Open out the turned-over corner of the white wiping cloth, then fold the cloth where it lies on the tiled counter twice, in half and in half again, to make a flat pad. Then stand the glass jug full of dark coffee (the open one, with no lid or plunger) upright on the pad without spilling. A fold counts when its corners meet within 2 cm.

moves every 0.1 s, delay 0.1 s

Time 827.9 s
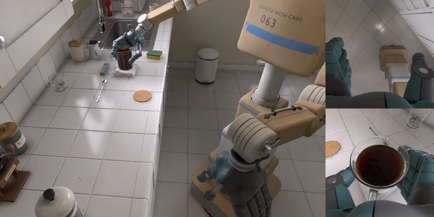C542 R441684563454550427416501554081t500444680i543551683m514551683r486552683l457551683e541609589 L542661332500600500436500577157t500597680i543407683m514407683r486407683l457407683e611613376

R503499500
hold
R503497500
hold
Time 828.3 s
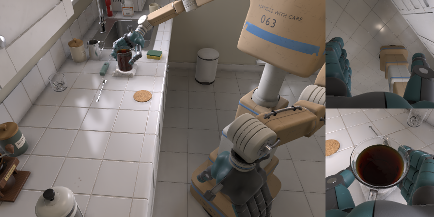C542 R441685563454550427416500554081t500444680i543551683m514551683r486552683l457551683e540610588 L542661332500600500436500577157t500597680i543407683m514407683r486407683l457407683e611613376

hold
hold
hold
R503498500
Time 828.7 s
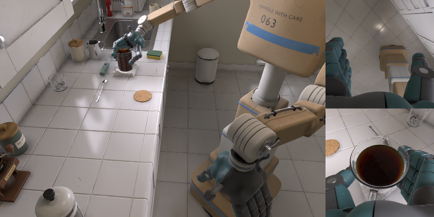C542 R441685563454550427416500554081t500444680i543551683m514551683r486552683l457551683e540610587 L542661332500600500436500577157t500597680i543407683m514407683r486407683l457407683e611613376

R503500499
hold
R503498500
hold
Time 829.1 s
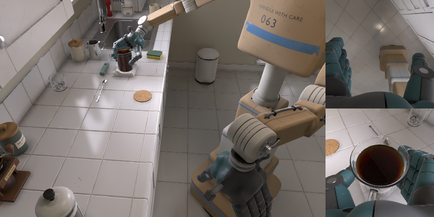C542 R441686563453550427416500554081t500444680i543551683m514551683r486552683l457551683e540611587 L542661332500600500436500577157t500597680i543407683m514407683r486407683l457407683e611613376

hold
hold
hold
hold
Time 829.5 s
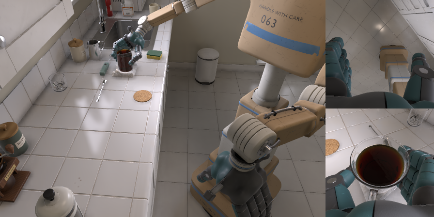C542 R441686563453550427416500554081t500444680i543551683m514551683r486552683l457551683e539611586 L542661332500600500436500577157t500597680i543407683m514407683r486407683l457407683e610613376

hold
hold
hold
hold
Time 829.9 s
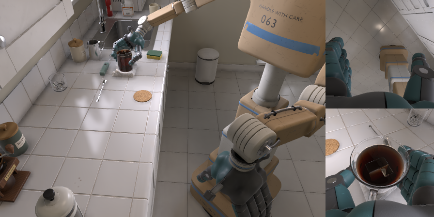C542 R441686563453550427416500554081t500444680i543551683m514551683r486552683l457551683e539611586 L542661332500600500436500577157t500597680i543407683m514407683r486407683l457407683e610613376

Rt500527496i500487499m500487499
R503498499500500501500t500520498i500493500m500493500r500493500l500493500
Rt500500501i500507501m500507501r500507501l500507501
R502496500500500500500t500484501i500518500m500515500r500515500l500515500
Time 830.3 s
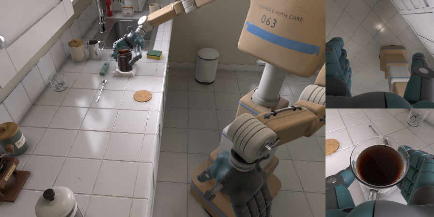C542 R441686563453550427416500554082t500444680i543552683m514552683r486552683l457552683e540611586 L542661332500600500436500577157t500597680i543407683m514407683r486407683l457407683e610613376

R502496500t500481501i500519500m500519500r500517500l500517500
R502497500t500479499r500516499l500516499
R503497500t500488500r500509500l500508500
R504496500t500494500r500504500
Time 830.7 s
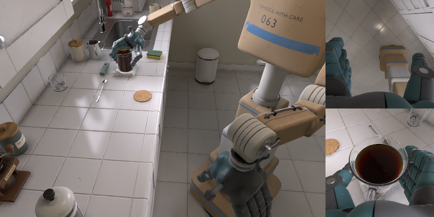C542 R441686564453550427416500554113t500430681i543569684m514569684r486569684l457569684e539611586 L541661332500600500436500577157t500597680i543407683m514407683r486407683l457407683e610613376

R505496502t500498500r500501500l500501500
R506495505
R508494509
R511492513
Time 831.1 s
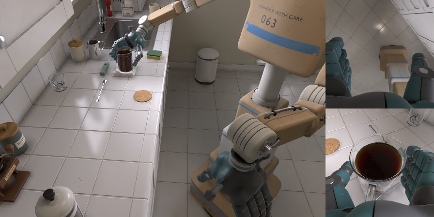C542 R442686565453550427416500554122t500424681i543572684m514572684r486572684l457572684e540610587 L542661332500600500436500577157t500597680i543407683m514407683r486407683l457407683e610613376

R513489517
R515486519501499500500
R516480521503497499500
R517473522504495498500
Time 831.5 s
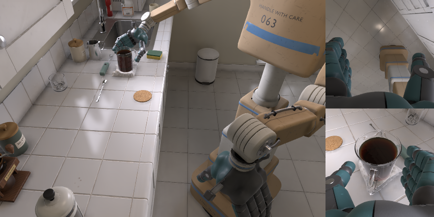C542 R447682573454551427415500553122t500424681i543572684m514572684r486572684l457572684e544604594 L542661332500600500436500577157t500597680i543407683m514407683r486407683l457407683e610613376

R516467522505493497500
R515465522506492497500
R514466520506493497500
R514470517505494497500
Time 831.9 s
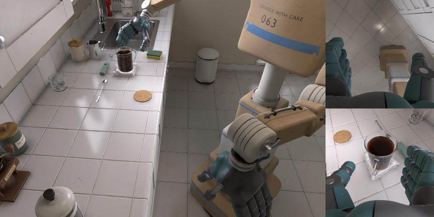C542 R453670582463558428411500545122t500424681i543572684m514572684r486572684l457572684e545593600 L542661332500600500436500577157t500597680i543407683m514407683r486407683l457407683e610613376

R511478511504495498500
R507486506502497499500
R505492502
R503496500500499500500
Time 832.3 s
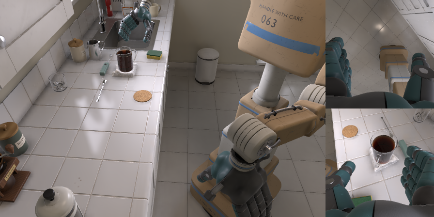C542 R456662588470564429408500539122t500424681i543572684m514572684r486572684l457572684e545584602 L542661332500600500436500577157t500597680i543407683m514407683r486407683l457407683e610613376

hold
hold
hold
hold
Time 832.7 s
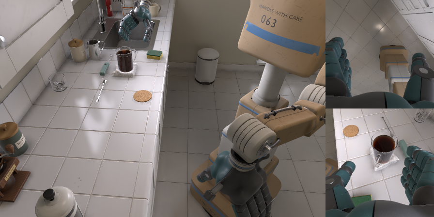C542 R456662589471564429408500538122t500424681i543572684m514572684r486572684l457572684e544584602 L541661332500600500436500577157t500597680i543407683m514407683r486407683l457407683e610613376

hold
R503497499
hold
hold
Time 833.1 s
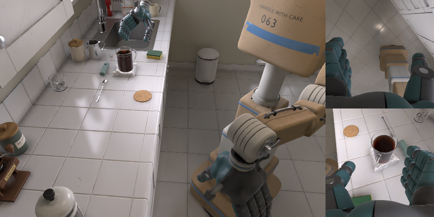C542 R456662588471564429408500538122t500424681i543572684m514572684r486572684l457572684e544584602 L542661332500600500436500577157t500597680i543407683m514407683r486407683l457407683e610613376

hold
hold
hold
hold
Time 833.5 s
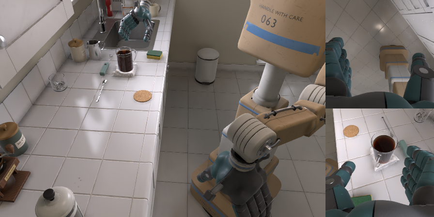C542 R456662588471564429408500538122t500424681i543572684m514572684r486572684l457572684e544584602 L542661332500600500436500577157t500597680i543407683m514407683r486407683l457407683e610613376

hold
hold
hold
hold
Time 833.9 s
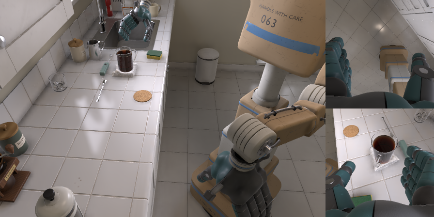C542 R456662588471564429408500538122t500424681i543572684m514572684r486572684l457572684e544584602 L542661332500600500436500577157t500597680i543407683m514407683r486407683l457407683e610613376

done
